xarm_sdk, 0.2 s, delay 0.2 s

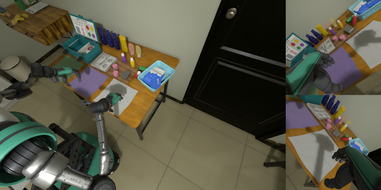R 436 -235 815, 1 0 -100, 95 30 1, 65, tips 15 7 124, 21 86 126, 4 87 125, -12 87 122, -28 93 108. L 447 83 862, 0 0 -100, -99 10 0, 65, tips 15 -7 124, 21 -86 126, 4 -87 125, -12 -87 122, -28 -93 108. Base. Camera 227 -613 1528, 42 30 -86, 48 -87 -7
right.set_servo_cartesian([436.1, -235.3, 815.2, 179.6, -0.2, 107.3])
right.set_gripper_position(573)
right.move_thumb(15.2, 6.9, 124.4)
right.move_index(21.0, 86.2, 125.5)
right.move_middle(4.0, 87.0, 125.3)
right.move_ring(-12.5, 87.0, 121.6)
right.move_little(-27.7, 93.3, 107.7)
left.set_servo_cartesian([446.7, 82.9, 862.4, 179.8, 0.2, -95.7])
left.set_gripper_position(572)
left.move_thumb(15.3, -6.9, 124.4)
left.move_index(20.9, -86.1, 125.5)
left.move_middle(4.1, -86.9, 125.3)
left.move_ring(-12.4, -87.1, 121.6)
left.move_little(-27.6, -93.3, 107.6)
base.move(0.0, 0.0, 0.0)

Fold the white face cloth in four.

right.set_servo_cartesian([436.3, -236.0, 796.9, 179.5, -0.1, 107.3])
right.set_gripper_position(300)
right.move_thumb(15.1, 22.7, 124.4)
right.move_index(21.0, 71.8, 125.6)
right.move_middle(4.0, 71.8, 125.3)
right.move_ring(-12.5, 71.8, 121.7)
right.move_little(-27.4, 75.9, 109.4)
left.set_servo_cartesian([450.1, 32.9, 840.6, 179.8, 0.2, -102.1])
left.set_gripper_position(298)
left.move_thumb(15.3, -22.8, 124.5)
left.move_index(20.9, -70.8, 125.6)
left.move_middle(4.1, -71.6, 125.3)
left.move_ring(-12.4, -71.9, 121.6)
left.move_little(-27.3, -75.9, 109.4)
base.move(-0.2, 0.0, 0.0)
